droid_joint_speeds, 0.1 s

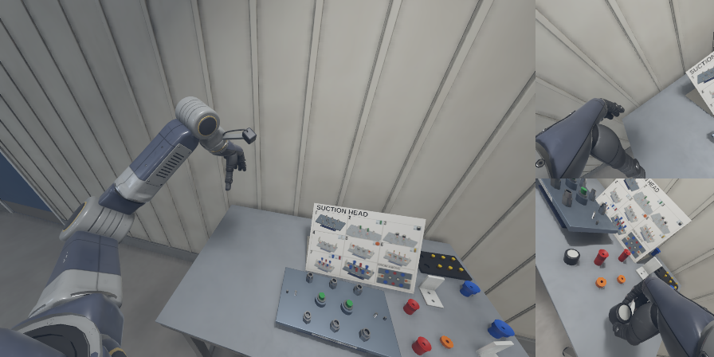R joints 99 45 -63 63 75 -78 -77, 346 -555 86, 0 0 -100, 89 45 0, 19, tips 15 22 124, 15 69 125, 6 44 63, -10 41 57, -21 41 51. L joints 44 89 -51 87 62 -98 32, 563 241 467, 0 0 -100, -100 0 0, 96, tips 15 12 123, 21 -106 124, 4 -106 125, -13 -107 122, -28 -104 102. Torso joints 734. Base. Camera 120 22 767, 82 21 -54, 25 -97 0

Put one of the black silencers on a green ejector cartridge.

[-0.01, -0.21, -0.19, 0.61, -0.14, -0.27, 0.00, 0.95, 0.000, 0.000, 0.000, 0.000, 0.000, 0.000, 0.000, 0.010, -0.006, 0.004, 0.018, -0.007, -0.004, 0.010, -0.007, 0.00, 0.00, 0.00, 0.00, 0.00, 0.00, 0.00, 0.00, 0.000, 0.000, 0.000, 0.000, 0.000, 0.000, 0.000, 0.000, 0.000, 0.000, 0.000, 0.000, 0.000, 0.000, 0.000, 0.001, 0.000, 0.000, 0.00]
